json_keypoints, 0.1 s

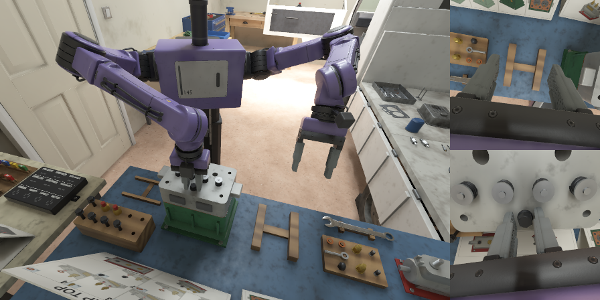R 530 -61 232, 0 0 -100, 28 96 0, 26. L 608 234 339, 42 -19 -89, -41 -91 0, 68. Base. Camera 928 -45 701, -75 14 -65, 15 99 3
{"right": {"points": [529.8, -61.3, 351.7, 523.3, -83.3, 231.7, 536.3, -39.0, 231.7]}, "left": {"points": [557.9, 256.1, 445.9, 589.6, 193.8, 338.9, 625.9, 273.9, 339.2]}, "base": [0.0, 0.0, 0.000]}

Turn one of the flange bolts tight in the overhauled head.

{"right": {"points": [529.9, -61.3, 351.8, 523.0, -83.2, 231.7, 536.8, -39.2, 231.8]}, "base": [-0.1, 0.0, 0.000]}
